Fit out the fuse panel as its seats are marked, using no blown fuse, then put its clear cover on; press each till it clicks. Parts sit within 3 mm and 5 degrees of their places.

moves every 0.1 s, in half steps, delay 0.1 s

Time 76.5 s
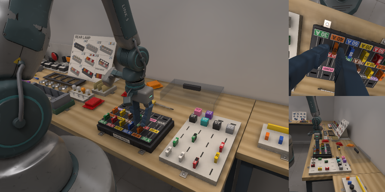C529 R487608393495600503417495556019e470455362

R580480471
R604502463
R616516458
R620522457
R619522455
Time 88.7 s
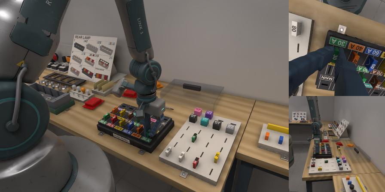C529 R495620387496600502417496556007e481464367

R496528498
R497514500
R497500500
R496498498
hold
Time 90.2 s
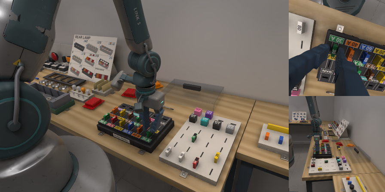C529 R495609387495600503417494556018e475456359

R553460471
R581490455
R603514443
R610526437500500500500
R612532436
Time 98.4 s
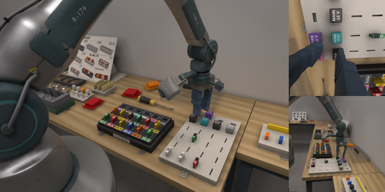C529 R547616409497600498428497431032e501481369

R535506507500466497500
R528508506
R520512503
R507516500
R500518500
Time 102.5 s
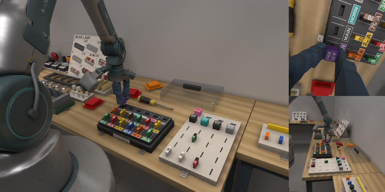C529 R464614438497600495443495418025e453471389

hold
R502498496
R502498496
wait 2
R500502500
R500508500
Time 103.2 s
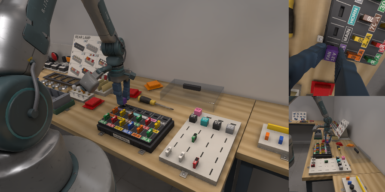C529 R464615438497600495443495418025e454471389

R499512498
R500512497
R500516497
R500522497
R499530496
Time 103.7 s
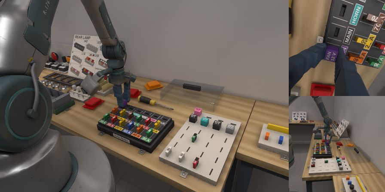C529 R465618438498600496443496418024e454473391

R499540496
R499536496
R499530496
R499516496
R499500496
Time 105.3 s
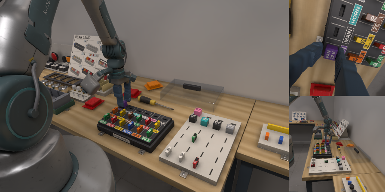C529 R465615438497600495443495418033e454470388

R554476475502500499500
R584488462
R604498453
R614504449
R617508446
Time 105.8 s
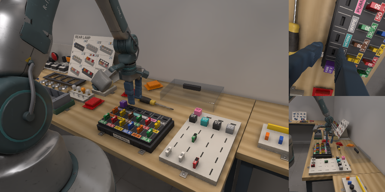C529 R484611428497600496444495418033e467468381

R617510446500500497500
R615508447
R615508448
R617508447
R617508447500500497500
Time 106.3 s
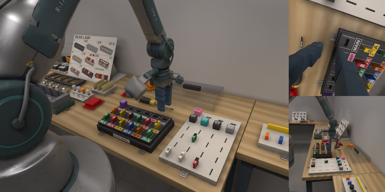C529 R516614414497600497444496417033e486471373

R609508450
R600508454
R585510461
R571510468500500497500
R548516478
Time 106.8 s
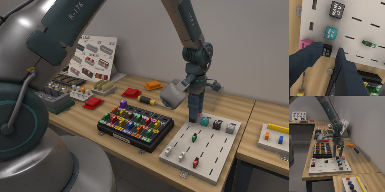C529 R543617402497600497444496417033e500478366

R523526488500500497500
R506530495
R500526500500500497500
R498516501
hold
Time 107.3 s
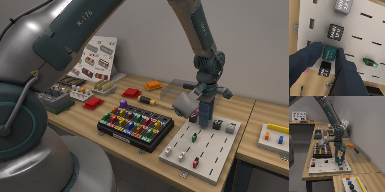C529 R548624400498600498444497417033e504483367

hold
hold
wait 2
R496496501
hold
hold
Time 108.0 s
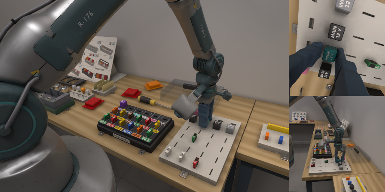C529 R548625400499600498444497417033e504483367

hold
R499498498500500500467
hold
hold
hold
hold
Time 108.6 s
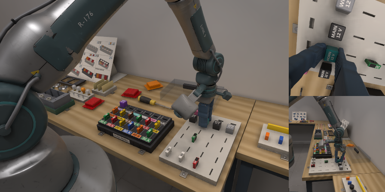C529 R548625401499600498444497417025e504483367

hold
R496492498
R496474498
R493452500
R473436507
R450434516
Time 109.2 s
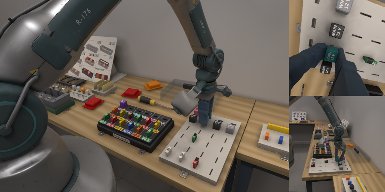C529 R547618401499600498444498417025e500477366

R418452529498500501500
R391476540
R378492545
R373500546500500503500
R372504545
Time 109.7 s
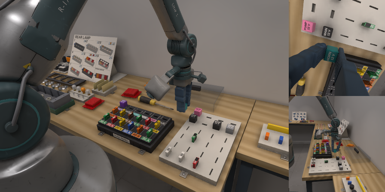C529 R522610411499600497444497417025e483468371

R374506544500500503500
R382504542
R392504539
R411506531500500503500
R431508524
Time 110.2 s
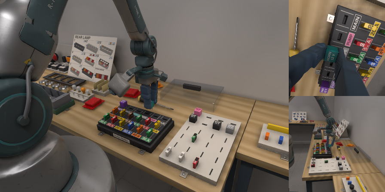C529 R491612422498600496444496418025e468467380

R455512516
R476514508
R491508502
hold
hold
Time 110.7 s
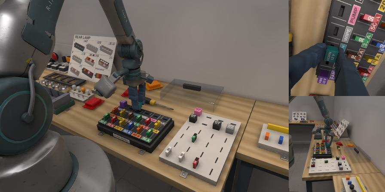C529 R482615425497600495444495418025e465468383

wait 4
R502498499
hold
R499498498
hold
R499500498
R499504498
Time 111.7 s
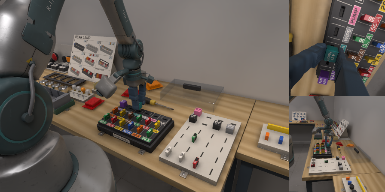C529 R483615425497600496444495418025e465469383

R498508497
R496510498
R499514498
R499518498
R498526497
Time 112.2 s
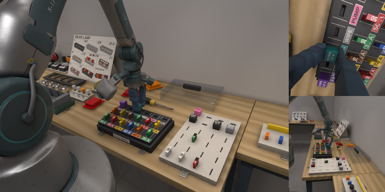C529 R483618425498600496444495418025e466471385

R498534497
R498536497
R498532497
R498522497
R497504495
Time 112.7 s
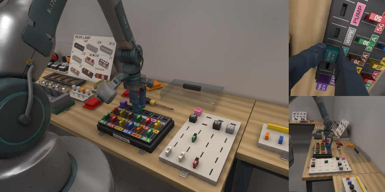C529 R483619426499600498444498418024e466471385

R497496495
hold
R496496495
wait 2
R498496497498500501510
R498496497498500501508
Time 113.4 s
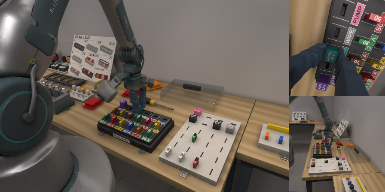C529 R483619426497600496444495418024e466471385

hold
hold
hold
hold
R498488497
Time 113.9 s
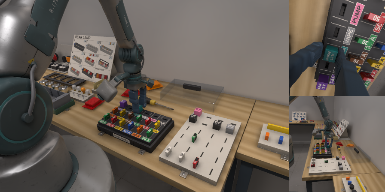C529 R483619425497600495444495418033e466471385

R496470495
R506460491
R525464484
R555476474
R585490460502500499500
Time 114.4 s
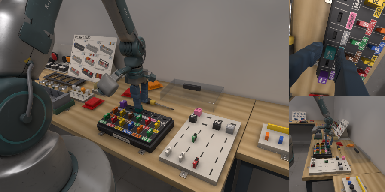C529 R488611422497600496444495418033e468466379

R606500451
R614504446
R617506446
R617508446
R617508446500500497500
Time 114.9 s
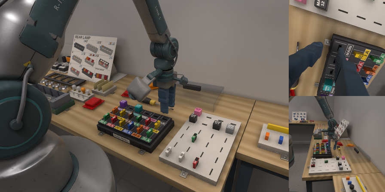C529 R519613409497600497444495418033e485469371

R617508446
R617506447
R617508447
R613508448
R603508452500500497500
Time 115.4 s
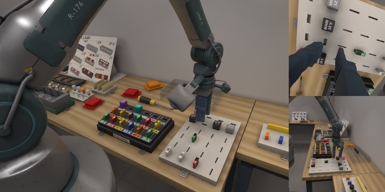C529 R551616394497600497444496417033e503477362

R589508460
R571510468
R548516478499500496500
R523524488
R509528496500500497500
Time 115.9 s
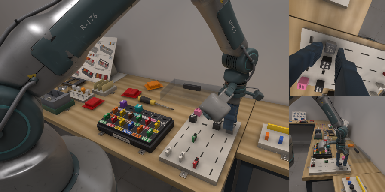C529 R567620387498600497444497417033e512485357

R503526500
R500516500
R497506500
hold
hold
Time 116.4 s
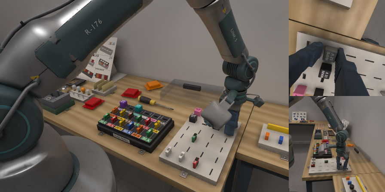C529 R568625387498600498444497417033e514488358

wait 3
R496496498
hold
R497496500
hold
hold
R499496498502500499467
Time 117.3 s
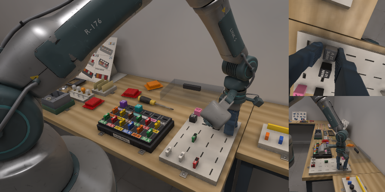C529 R568625387498600498444497417033e514488358

hold
hold
R496498498
hold
hold
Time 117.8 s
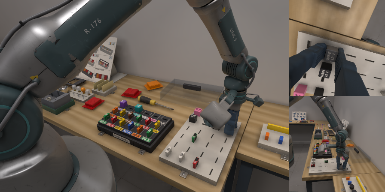C529 R568624387499600498444498417025e513487358

R496494498
R496476498
R493454500498500501500
R476436507
R454432518
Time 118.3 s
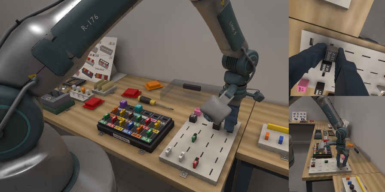C529 R566616388499600498444497417025e510482357

R422450531
R395474542
R380492548498500501500
R375498549
R377502548500500503500
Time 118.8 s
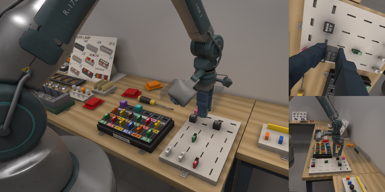C529 R539610399499600496444497417025e494470364

R377502549
R376504550
R376504548500500503500
R384502544
R396504541
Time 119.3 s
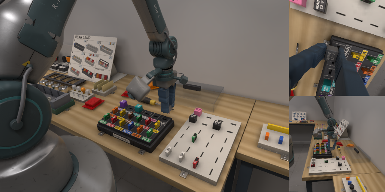C529 R507611412499600495444495418025e478466373

R414506535
R433508527501500504500
R457510516
R479512508
R491508502500500500500
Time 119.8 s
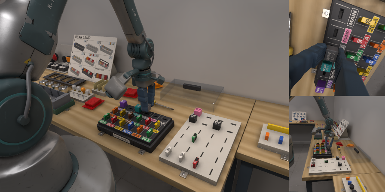C529 R492614419497600495444495418025e471467379

hold
hold
hold
R500502500
R500506500
R500510500
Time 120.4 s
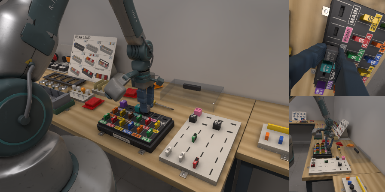C529 R492616419497600495444494418025e471468380

R499512498
R498516497
R498524497
R498534497
R498542497
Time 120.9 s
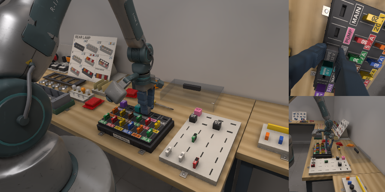C529 R492618419498600497444496417024e472470381

R498542497
R498532497
R498516497
R498500497
R498496497
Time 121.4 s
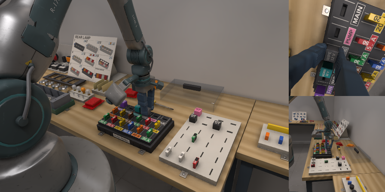C529 R492619419498600497444496417024e472470382

hold
hold
R498498497498500501510
R498498497498500501508
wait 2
R498486497
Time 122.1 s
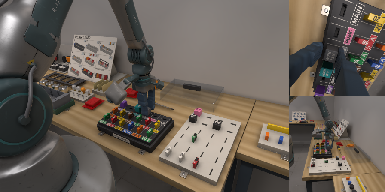C529 R492619419497600495444494417033e472470382

R496468495
R499452496502500499500
R505444496
R529452499
R560472498
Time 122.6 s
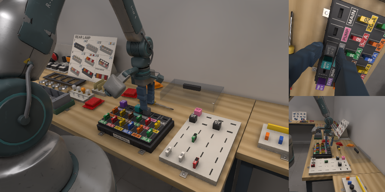C529 R493609419498600496444495417033e470464375

R590496498
R609514497502500499500
R616524496
R618526495
R611526496
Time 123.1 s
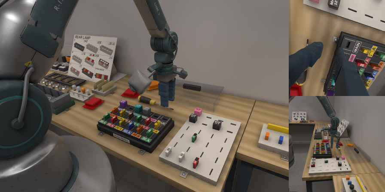C529 R520611418497600496444495417033e486472374

R602526497502500496500
R586524499
R568522498
R545524497
R520528498
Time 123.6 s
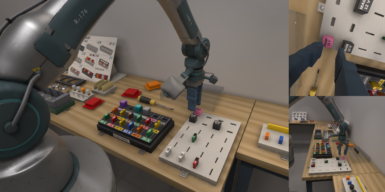C529 R544618418498600497444496417033e499484375

R504530499502500496500
R501524502
R498514501502500499500
R498506501
hold
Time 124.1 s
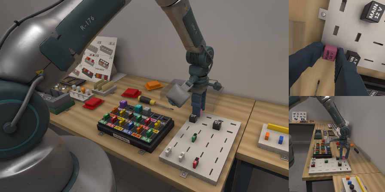C529 R546625418499600498444498417033e501488376

hold
hold
R499496498500500500468
hold
hold
hold
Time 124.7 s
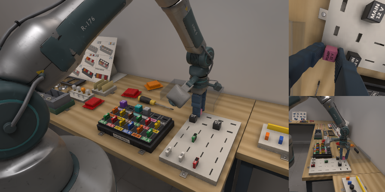C529 R546625418499600498444498417025e501488376

hold
hold
R496484498
R493464497
R477448495
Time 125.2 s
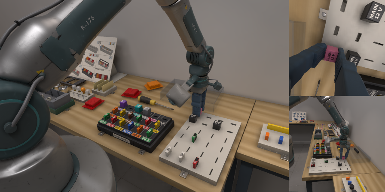C529 R546621418499600498444498417025e499486375

R448446492498500501500
R414456489
R385474486497500502500
R372488483
R375494484
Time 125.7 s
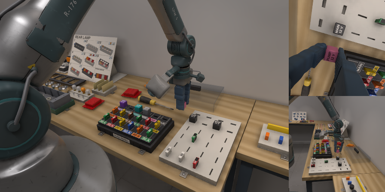C529 R522612415499600497444497418025e486471373

R393498486
R413502489498500504500
R437506491
R462510496
R482510496
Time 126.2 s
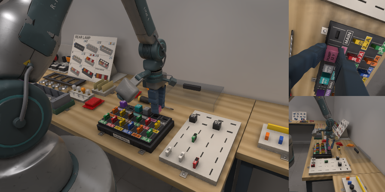C529 R501614413497600496444495417025e476467375

R493504498498500501500
hold
hold
R499500498
R497506500
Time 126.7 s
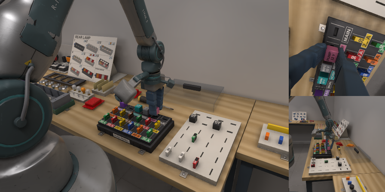C529 R501615413497600495444494418025e476468376

R497510500
R497512500
R499516498
R498524497
R498534497
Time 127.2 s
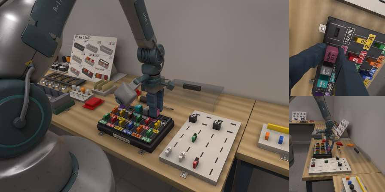C529 R501618413497600496444495417024e477470378

R498540497
R496540495498500501500
R498530497
R497514495
R497498495
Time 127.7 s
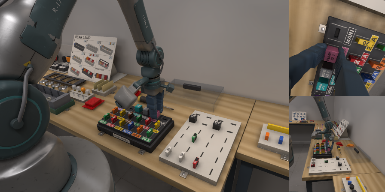C529 R501619413498600498444497417024e478470378

R497496495
hold
R496496495
hold
R498496497498500501510
R498496497498500501508
hold
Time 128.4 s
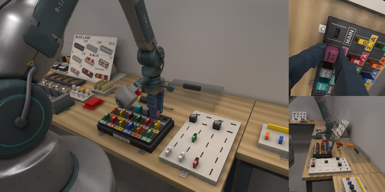C529 R501619413497600496444495417025e478470378

hold
R496494498
R495478496
R498460494
R511454492
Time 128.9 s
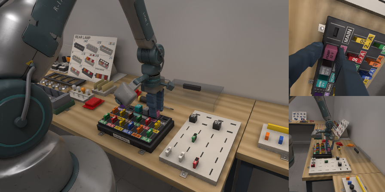C529 R501615412497600495444495417033e476467376

R532460486502500499500
R565474477
R594488469
R613502462
R619508460500500497500
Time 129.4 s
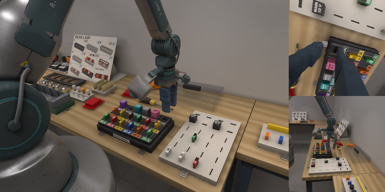C529 R520609406497600496444495417033e485467368

R619508460
R617508460500500497500
R608512461
R596516465500500497500
R573524474
